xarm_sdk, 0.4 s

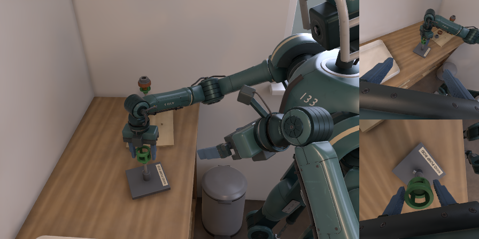R 564 -124 135, 0 0 -100, -98 19 0, 61. L 336 178 449, 54 -56 -63, -76 -64 -9, 110. Base. Camera 417 691 905, 2 -79 -61, -100 1 -4
right.set_servo_cartesian([564.3, -123.8, 134.7, -180.0, -0.1, -101.0])
right.set_gripper_position(474)
left.set_servo_cartesian([335.8, 177.9, 448.6, -172.2, -50.4, -56.1])
left.set_gripper_position(850)
base.move(0.0, 0.0, 0.0)

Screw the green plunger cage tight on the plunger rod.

right.set_servo_cartesian([564.6, -122.3, 134.1, -180.3, -0.5, -101.0])
left.set_servo_cartesian([335.9, 178.1, 448.3, -172.2, -50.4, -56.1])
